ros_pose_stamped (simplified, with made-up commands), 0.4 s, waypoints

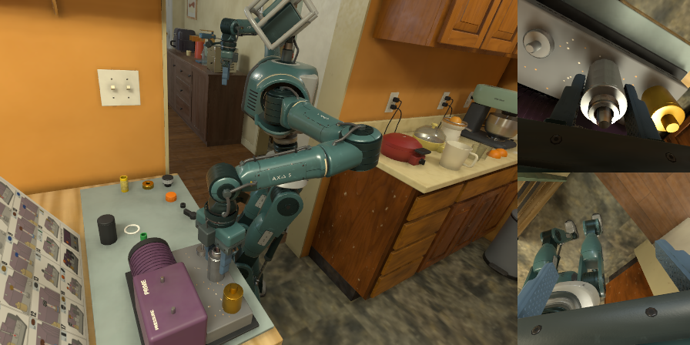R 252 -244 345, 0 0 -100, 0 -100 0, 110. L 180 592 109, 0 0 -100, -70 72 0, 42. Base. Camera 157 1067 604, -8 -88 -47, -99 1 13
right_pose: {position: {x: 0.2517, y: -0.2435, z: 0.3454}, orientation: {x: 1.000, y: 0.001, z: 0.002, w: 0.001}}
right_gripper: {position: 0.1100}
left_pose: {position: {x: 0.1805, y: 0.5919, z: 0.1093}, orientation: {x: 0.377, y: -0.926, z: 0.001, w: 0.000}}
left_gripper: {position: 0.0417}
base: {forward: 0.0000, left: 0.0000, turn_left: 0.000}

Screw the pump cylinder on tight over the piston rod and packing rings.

right_pose: {position: {x: 0.2519, y: -0.2434, z: 0.3457}, orientation: {x: 1.000, y: 0.001, z: 0.002, w: 0.001}}
left_pose: {position: {x: 0.1804, y: 0.5920, z: 0.1094}, orientation: {x: 0.376, y: -0.927, z: 0.001, w: 0.000}}
left_gripper: {position: 0.0557}
